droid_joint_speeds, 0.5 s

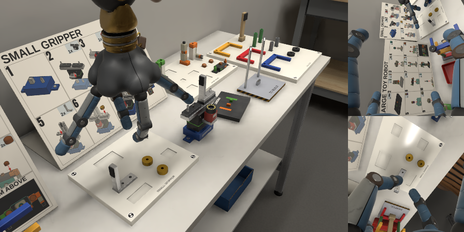R joints 13 85 -89 84 85 -90 -94, 699 80 1001, -1 -1 -100, -97 25 1, 26, tips 0 -23 179, 146 0 158, 0 23 179, -144 0 159. L joints 80 55 -50 99 102 -89 33, 659 499 1186, 51 -70 -50, -86 -48 -19, 195, tips 0 110 179, 110 0 179, 0 -110 179, -110 0 179. Torso joints 355. Camera 296 391 1387, 55 -60 -58, -75 -67 -1

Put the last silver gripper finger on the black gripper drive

[-0.24, -0.06, -0.06, -0.23, -0.05, 0.11, -0.57, 0.87, 0.000, 0.000, 0.000, 0.000, 0.000, 0.000, 0.000, 0.000, 0.000, 0.000, 0.000, 0.000, 0.00, 0.00, 0.00, 0.01, 0.00, 0.00, 0.00, 0.00, 0.000, 0.000, 0.000, 0.000, 0.000, 0.000, 0.000, 0.000, 0.000, 0.000, 0.000, 0.000, 0.002]
